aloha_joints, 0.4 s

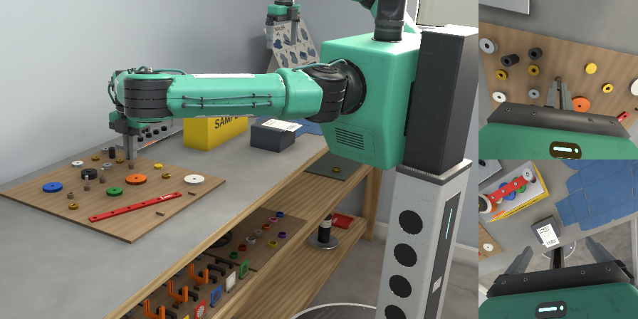R joints 120 34 -91 107 -62 98 -106, 489 -111 1184, 0 0 -100, 0 -100 0, 110. L joints 97 65 -106 97 92 -80 -45, 582 433 913, 0 0 -100, -97 -24 0, 7. Torso joints 607. Base. Camera -630 1278 1496, 63 -68 -38, -72 -69 3
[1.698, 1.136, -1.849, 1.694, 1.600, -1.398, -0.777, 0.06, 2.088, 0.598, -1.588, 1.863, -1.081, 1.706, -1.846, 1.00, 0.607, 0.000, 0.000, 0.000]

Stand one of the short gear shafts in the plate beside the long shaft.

[1.755, 1.038, -1.829, 1.633, 1.656, -1.460, -0.747, 0.00, 2.089, 0.598, -1.587, 1.859, -1.080, 1.709, -1.849, 1.00, 0.605, 0.000, 0.000, 0.000]
